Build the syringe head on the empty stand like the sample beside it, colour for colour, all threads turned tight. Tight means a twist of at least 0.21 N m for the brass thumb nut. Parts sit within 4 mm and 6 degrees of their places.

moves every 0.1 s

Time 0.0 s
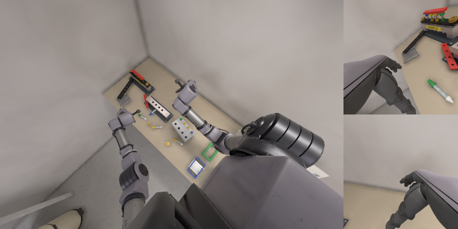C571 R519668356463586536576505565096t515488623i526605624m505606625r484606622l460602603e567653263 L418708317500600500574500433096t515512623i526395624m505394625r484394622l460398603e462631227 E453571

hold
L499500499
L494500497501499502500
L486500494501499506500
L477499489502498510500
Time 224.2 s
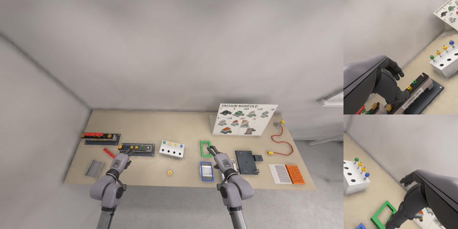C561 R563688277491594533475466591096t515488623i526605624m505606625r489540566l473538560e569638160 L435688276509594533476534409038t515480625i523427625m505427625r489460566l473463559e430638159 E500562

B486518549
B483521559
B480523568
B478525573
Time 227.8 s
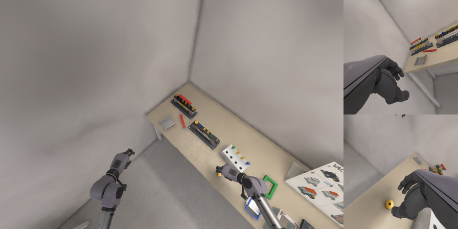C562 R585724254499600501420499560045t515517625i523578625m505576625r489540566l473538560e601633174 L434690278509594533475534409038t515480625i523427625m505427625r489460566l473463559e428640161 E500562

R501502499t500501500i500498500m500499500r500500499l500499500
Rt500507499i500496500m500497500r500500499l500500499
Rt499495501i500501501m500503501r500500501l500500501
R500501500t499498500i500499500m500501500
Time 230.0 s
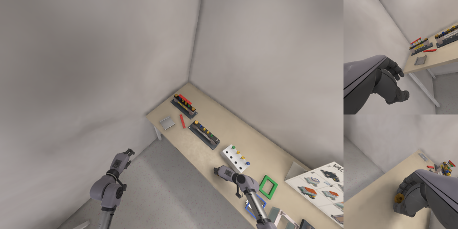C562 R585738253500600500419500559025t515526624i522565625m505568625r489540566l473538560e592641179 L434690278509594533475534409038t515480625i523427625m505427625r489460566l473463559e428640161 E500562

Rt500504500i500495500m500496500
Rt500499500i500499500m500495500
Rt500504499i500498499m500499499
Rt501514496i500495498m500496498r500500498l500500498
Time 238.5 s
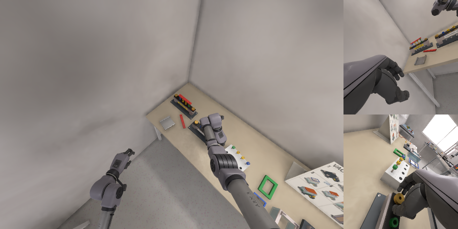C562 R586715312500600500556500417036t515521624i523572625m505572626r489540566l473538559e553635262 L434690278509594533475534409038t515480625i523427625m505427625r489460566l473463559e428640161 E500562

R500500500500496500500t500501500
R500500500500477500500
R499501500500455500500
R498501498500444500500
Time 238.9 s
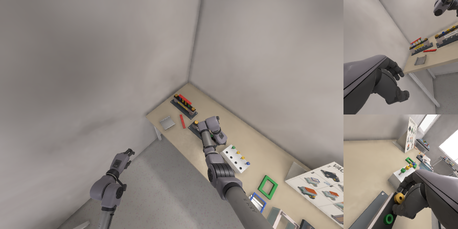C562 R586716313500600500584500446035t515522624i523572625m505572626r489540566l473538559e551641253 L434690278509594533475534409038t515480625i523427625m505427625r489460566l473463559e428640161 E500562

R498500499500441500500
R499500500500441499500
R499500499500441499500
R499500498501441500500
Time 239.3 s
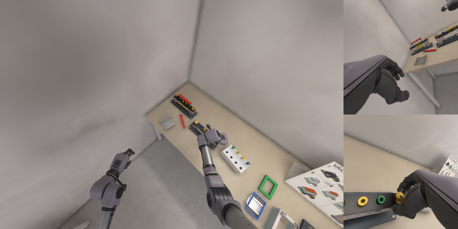C562 R585716312500600499597500526035t515522624i523572625m505572626r489540566l473538559e549652229 L434690278509594533475534409038t515480625i523427625m505427625r489460566l473463559e428640161 E500562

R500499499501441500500
R500500499501441500500
R500499499501441500500
R501499499501441500500
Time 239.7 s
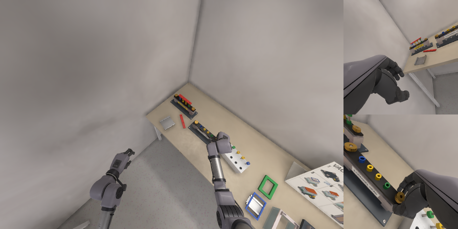C562 R585716312501600499546501589035t515522624i523572625m505572626r489540566l473538559e558655213 L434690278509594533475534409038t515480625i523427625m505427625r489460566l473463559e428640161 E500562

R501499499501440501500
R501499499500441501500
R501498500500440501500t500501500i500498500m500498500
R501499500500441501500t500504501i500495500m500494500
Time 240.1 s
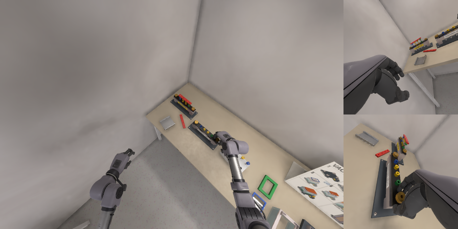C562 R585716311502600499464502593033t515522624i523571625m505571626r489540566l473538559e576652211 L434690278509594533475534409038t515480625i523427625m505427625r489460566l473463559e428640161 E500562

R501498500500442502500i500495500
R501498500500442502500t500504500i499495500m500499500
R501498500500445502500t500506500i499495500
R501499500500464502500t500506500i499494500m500501499
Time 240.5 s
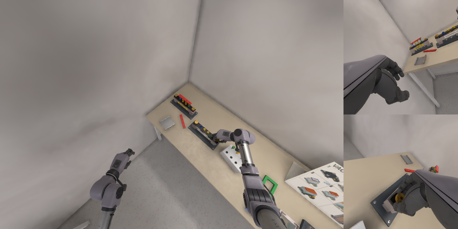C562 R585715311501600500409501541024t515528625i522565626m505569626r489540566l473538559e586646228 L434690278509594533475534409038t515480625i523427625m505427625r489460566l473463559e428640161 E500562

R501500500500486501500t500505500i500499500
Rt500504498i500497499m500497499
R500500500499504500500t501511496i499493497m500492498r500500498l500500498
R499500501499523500500t501518493i499488496m500489496r500500497
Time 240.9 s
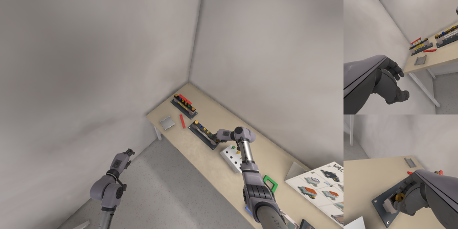C562 R586716311501600500409501541019t515531624i522563625m505567625r489540565l473538558e586644232 L434690278509594533475534409038t515480625i523427625m505427625r489460566l473463559e428640161 E500562

R499500501500544500500t501517495i499490497m500491497r500500497l500500497
R500500501501556500500t501513496i499493498m500494498r500500497
R500500501501557500500t501514496i499492498m500493498r500500497l500500498
R500500501501558499500t502516495i499491497m500492497r500500497l500500498
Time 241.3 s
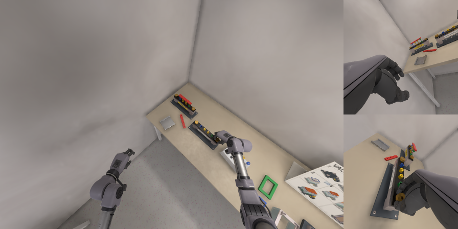C562 R585716311500600499464501593019t515532624i522563625m505567625r489540561l473538555e581650214 L434690278509594533475534409038t515480625i523427625m505427625r489460566l473463559e428640161 E500562

R501500501501558499500t502518494i499489497m500490497r500500497l500500498
R501500501501558499500t502518494r500501497l500501498
R502500501500558499500r500501497l500501498
R502500500500558499500t501518494i499488496l500501498
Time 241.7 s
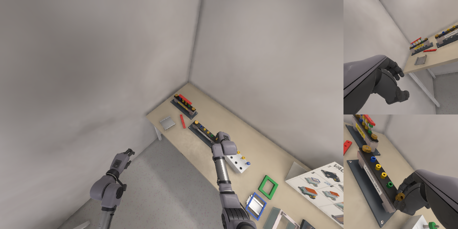C562 R584716312499600500545500589018t516532624i522563626m505567625r488541557l473539553e563654210 L434690278509594533475534409038t515480625i523427625m505427625r489460566l473463559e428640161 E500562

R503500500499559499500
R503500499499558499500r500501499l500501499
R503500499499559499500
R503500498498560499500
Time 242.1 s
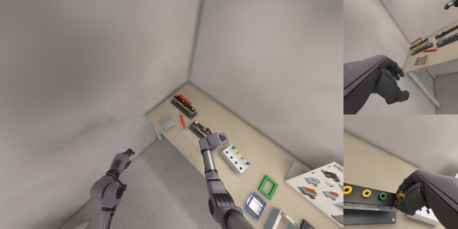C562 R585716313499600502596500528018t516532624i522563625m505567625r488542556l472540552e551653223 L434690278509594533475534409038t515480625i523427625m505427625r489460566l473463559e428640161 E500562

R503500497498558499500
R503500497498559499500
R502500496498559500500
R502500496498560501500
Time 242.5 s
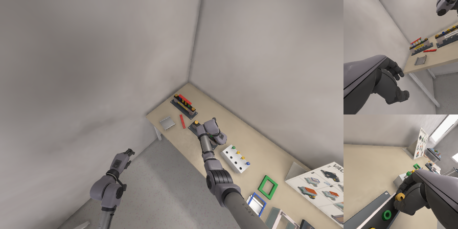C562 R586716314501600502585501447018t516531624i522563625m505567625r488542556l472540552e549645246 L434690278509594533475534410038t515480625i523427625m505427625r489460566l473463559e428640161 E500562

R501499495498555501500t500514495i499492497m500493497r500501500
R500499495498536501500t500505498i500498499m500498499
R499499496t500501500i500501500m500501500r500499500
Rt500501500r500499500
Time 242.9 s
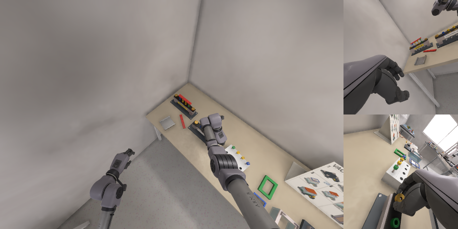C562 R586716313501600501556500417022t516528625i522563625m505567625r488542556l472540552e553635261 L434690278509594533475534409038t515480625i523427625m505427625r489460566l473463559e428640161 E500562

Rt500501499i500502500m500502500
Rt500501499m500502500
R499500498499500500500t499499499i500503500m500504500
R499500499t499495500i501508500m500506500r500499503l500499502
Rt498494500i501507500r500499505l500499504
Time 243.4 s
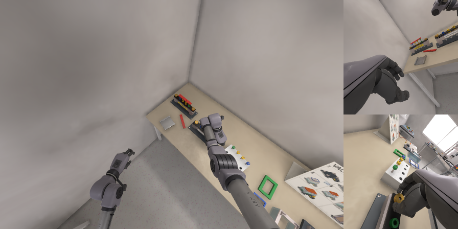C562 R586715312501600500556500417029t516525624i522568625m505571625r488541557l472540552e553635262 L434690278509594533475534409038t515480625i523427625m505427625r489460566l473463559e428640161 E500562

Rt498495500m500501500r500498506l501498505
R500500500t499498500i500501500r500499506l500499505
Rr500500505l500499504
Rt500501500
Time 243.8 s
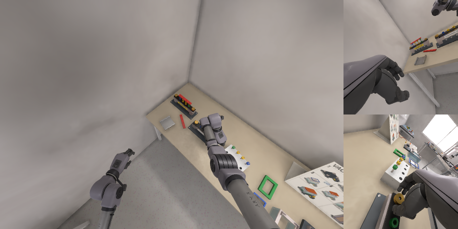C562 R586716312501600500556500417036t515521624i523572625m505572625r489540564l473538558e553635262 L434690278509594533475534409038t515480625i523427625m505427625r489460566l473463559e428640161 E500562

hold
hold
R500500501500477500500
R499500501500454501500
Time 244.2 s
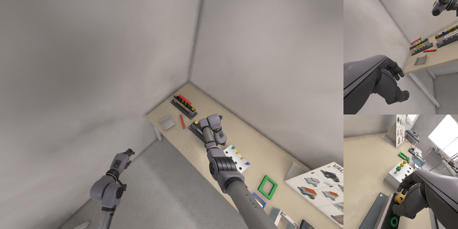C562 R586715313500600500571500430035t515522624i523572625m505572625r489540566l473537559e552637259 L434690278509594533475534410038t515480625i523427625m505427625r489460566l473463559e428640161 E500562

R497502497499442500500
R498501499500441500500
R499500500500441500500
R499500499501442500500
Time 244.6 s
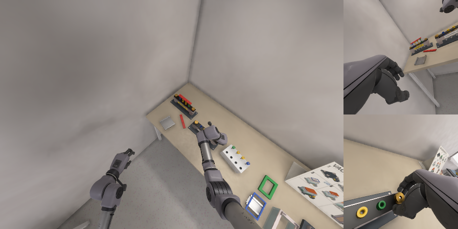C562 R585716313499600499600501506035t515522624i523572625m505572625r489540566l473537559e549650235 L434690278509594533475534409038t515480625i523427625m505427625r489460566l473463559e428640161 E500562

R499500498501442500500
R500499499501442500500
R500499499501441500500
R500499499501441500500
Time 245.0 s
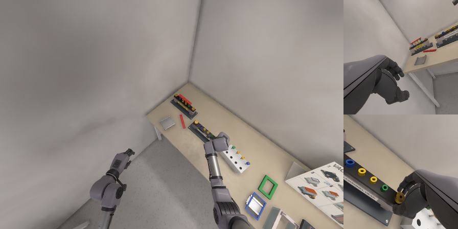C562 R585716312500600499562501578035t515522624i523572625m505572625r489540566l473537559e555654216 L434690278509594533475534409038t515480625i523427625m505427625r489460566l473463559e428640161 E500562

R500499498501441500500
R501499499501442501500
R501499499501441501500
R501499500501442501500t500501500i500499500m500499500
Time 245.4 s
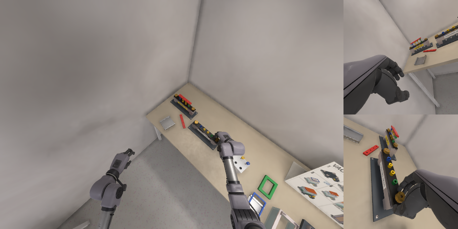C562 R585716311501600499485501599035t515522624i523572625m505572625r489540566l473537559e571653210 L434690278509594533475534409038t515480625i523427625m505427625r489460566l473463559e428640161 E500562

R501499500500440501500t500504500i500496500m500496500
R501498501500441501500m500496500
R501498501500441502500t500504500i500496500m500501500
R501498500500444502500t500503500i500496500m500502500
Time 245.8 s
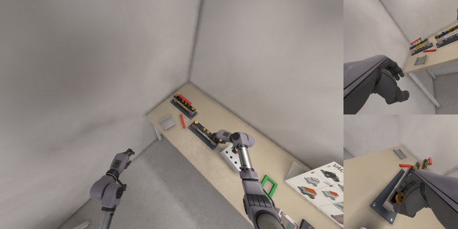C562 R586716311502600500416501555028t515526624i522568625m505571625r489540566l473537559e585647223 L434690278509594533475534409038t515480625i523427625m505427625r489460566l473463559e428640161 E500562

R501498500500465502500t500503500i500496500
Rt500503500i500496500
Rt500503500i500501500
R500500500499503500500t500504500i500501500
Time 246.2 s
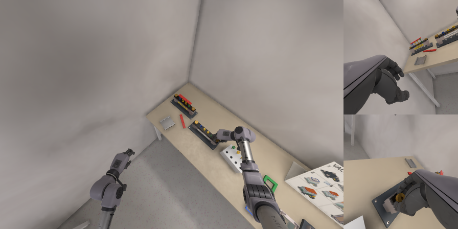C562 R586716311500600500407500537024t515529624i522566625m505572625r489540566l473537559e586644232 L434690278509594533475534409038t515480625i523427625m505427625r489460566l473463559e428640161 E500562

R500500501500523500500
R499501501500544500500i500498500m500498500
R498501499500556500500t500508498i500494499m500496499r500500498l500500499
R498500501501558500500t501513496i499491498m500493498r500500497l500500497
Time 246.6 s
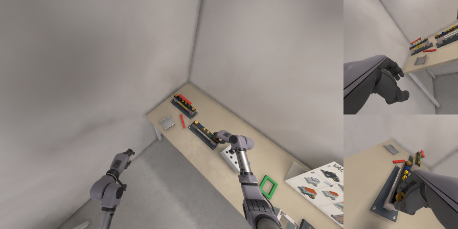C562 R585716311500600498445501584021t515531624i522565625m505570625r489540565l473537559e584648219 L434690278509594533475534409038t515480625i523427625m505427625r489460566l473463559e428640161 E500562

R499500502501559499500t502518494i499489497m500491497
R500499502501559499500t503518493r500500497
R501499502501558499500t503519493i499488496m500491497r500500497l500500498
R501499502501557499500m500491497l500500498
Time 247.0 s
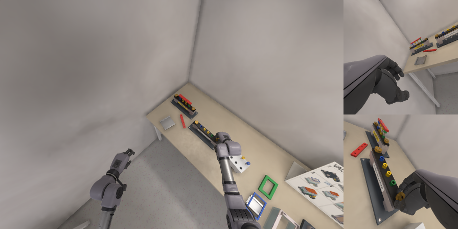C562 R584716312499600499525501597019t516533624i522565625m505569625r489540561l473537555e567654210 L434690278509594533475534409038t515480625i523427625m505427625r489460566l473463559e428640161 E500562

R502499502500559498500t501515495i499489497m500492498r500500497l500500498
R503499501500559498500t501517494m500491497l500501498
R503499500500559498500t501518493i499488496r500501497l500501498
R504499500500558498500l500501498
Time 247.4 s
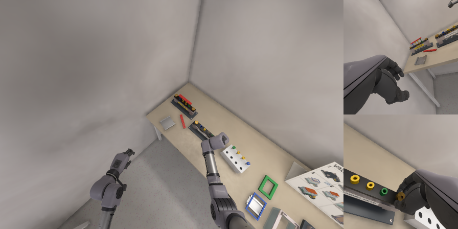C562 R584716313499600500589500546019t515533624i522565625m505569625r488541558l473538553e552654219 L434690278509594533475534409038t515480625i523427625m505427625r489460566l473463559e428640161 E500562

R504499499499558499500r500501498l500501498
R504499498499559499500
R504499497499559499500
R503499497499559500500i499489497r500501499l500501499
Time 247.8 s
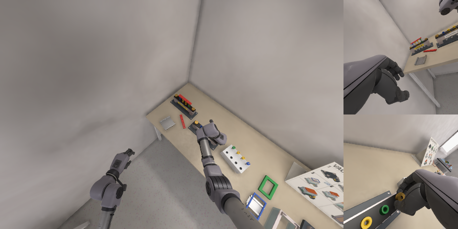C562 R585716313500600501594500466019t515532624i522564625m505568625r488542556l472539551e549648240 L434690278509594533475534409038t515480625i523427625m505427625r489460566l473463559e428640161 E500562

R503499496499559500500
R502499495498556500500t501515496i499492498m500494498r500501500
R501499495498535501500t500505498i500498499m500498499r500500501
R500499496499515501500t500501500i500501500m500501500r500499501l500499501
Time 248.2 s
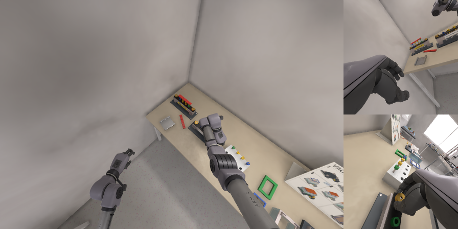C562 R586716313501600501557500418021t515529624i522564625m505567624r488543556l472540551e553635261 L434690278509594533475534410038t515480625i523427625m505427625r489460566l473463559e428640161 E500562

R500500496499503501500t500501499r500499500
R500500498t500502499i500502500m500503500
Rt499502499
Rt499501499i500503500m500504500
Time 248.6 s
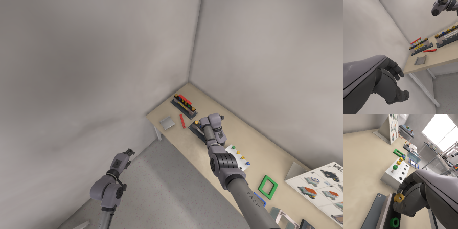C562 R586716313501600500555499417026t516527624i522566625m505570624r488542556l472539551e553634262 L434690278509594533475534409038t515480625i523427625m505427625r489460566l473463559e428640161 E500562

Rt499497499i501506500m500505500r500499503l500499502
Rt499495500m500503501r500499505l500499505
Rt499495500m500501501r500499507
Rm500499500r500499506l500499505
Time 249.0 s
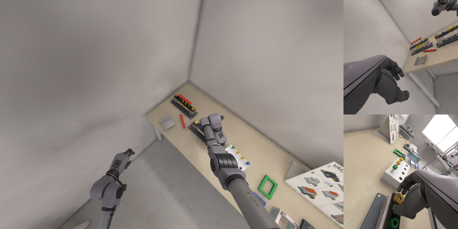C562 R586716312501600500556499417036t515522624i523572625m505573625r489540562l473538556e553634262 L434690278509594533475534409038t515480625i523427625m505427625r489460566l473463559e428640161 E500562

Rt500499500m500498500r500500505
Rr500500503l500500503
hold
hold
R499500501500477500500
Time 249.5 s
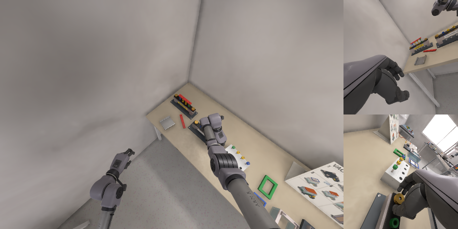C562 R586716312501600500556500417035t515521624i523572625m505572625r489540566l473538560e553634262 L434690278509594533475534409038t515480625i523427625m505427625r489460566l473463559e428640161 E500562

R499500501500454500500
R497502497499442500500
R498501498500441500500
R499500500500442500500
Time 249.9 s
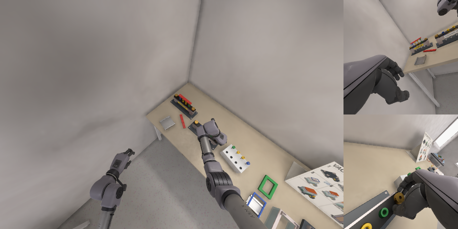C562 R585716313500600499597500475035t515521624i523572625m505572625r489540566l473538560e549647241 L434690278509594533475534409038t515480625i523427625m505427625r489460566l473463559e428640161 E500562

R499500498500441500500
R499500498501441500500
R500500498501440500500
R500499499501442500500
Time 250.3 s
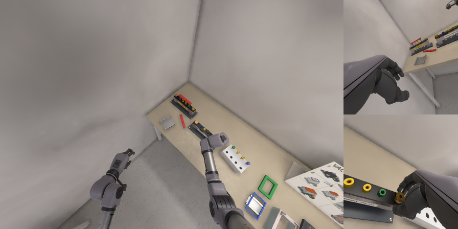C562 R585716312500600499583501555035t515521624i523572625m505572625r489540566l473538560e552654219 L434690278509594533475534409038t515480625i523427625m505427625r489460566l473463559e428640161 E500562

R500499499501442500500
R500499498501441500500
R501500498501442501500
R501499499501441501500
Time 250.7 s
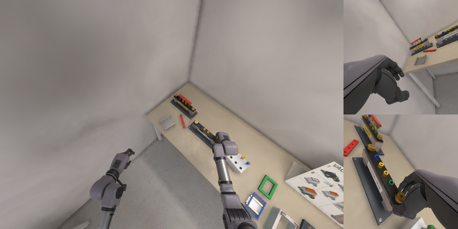C562 R585716311501600499517501599035t515521624i523572625m505572625r489540566l473538560e566654210 L434690278509594533475534409038t515480625i523427625m505427625r489460566l473463559e428640161 E500562

R501499500500440501500i500499500m500499500
R501499500500441501500t500504500i500496500m500495500
R501498500500441501500
R502498500500441501500i500496500m500495500
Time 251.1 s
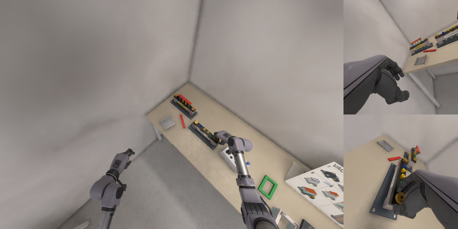C562 R585716311502600499438502578030t515524624i522569625m505569625r489540566l473538560e583649218 L434690278509594533475534409038t515480625i523427625m505427625r489460566l473463559e428640161 E500562

R501499500500444502500t500503500i500496500m500500499
R500499500499464502500t500503500i500496500m500500499
R500499499499486501500i500496500m500501500
Rt500503500i500501500
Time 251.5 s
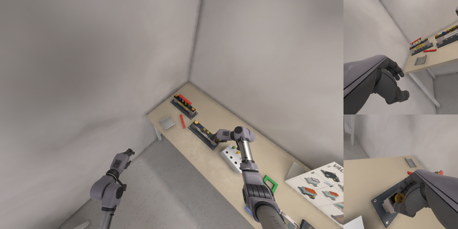C562 R585716311501600500407501536025t515527624i522565625m505569625r489540566l473538560e586644232 L434690278509594533475534409038t515480625i523427625m505427625r489460566l473463559e428640161 E500562

R500501500500504501500t500503500i500501500
R500501501500523500500t500503500
R499501500500544500500t500501500i500498500m500499500
R498501499500556500500t500507499i500495499m500496499r500500498l500500498
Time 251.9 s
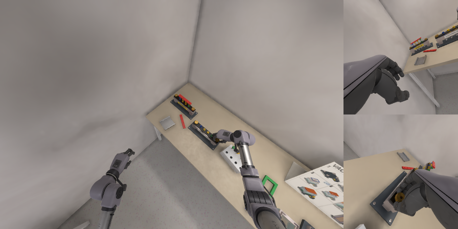C562 R585716311501600499423501563023t515529624i522566626m505569625r489540566l473538560e585647223 L434690278509594533475534409038t515480625i523427625m505427625r489460566l473463559e428640161 E500562

R499500500501558500500t501513497i499492498m500493498r500500497
R500500501501559499500t502518494i499490497m500490496l500500497
R500499501501559499500t502517494i499490497m500490496r500500497
R501499502501558499500r500500497l500500498
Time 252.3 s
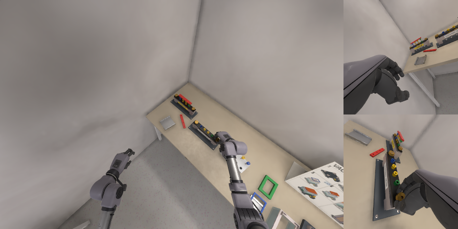C562 R585716311500600499495501600019t515533624i522565625m505568625r489540563l473538557e572653210 L434690278509594533475534409038t515480625i523427625m505427625r489460566l473463559e428640161 E500562

R501499502501558499500l500500498
R502499501500558498500r500500497l500500498
R503499501500559498500t501513495l500500498
R503499500500559499500t501515494r500501497l500501498
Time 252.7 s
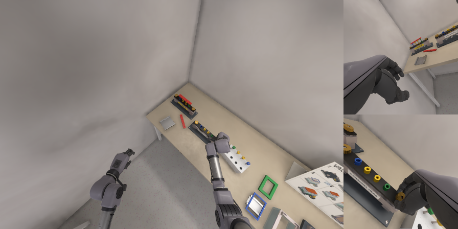C562 R584716312499600500570501572019t516532624i522565625m505568625r489540559l473538554e555654215 L434690278509594533475534409038t515480625i523427625m505427625r489460566l473463559e428640161 E500562

R503499500499559499500l500501498
R503499499499559499500r500501498l500501498
R503499498499558499500t500516495i499490497r500501499
R504499497499560499500
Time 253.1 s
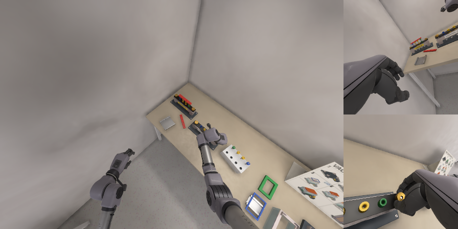C562 R585716313500600502600500496019t516532623i522564625m505568625r488542557l473539552e549650234 L434690278509594533475534409038t515480625i523427625m505427625r489460566l473463559e428640161 E500562

R503499497498559500500r500501499l500501499
R502499496498558501500
R502499496498555501500t500513496i500493498m500494498
R500498496498535500500t500505499i500498500m500498500
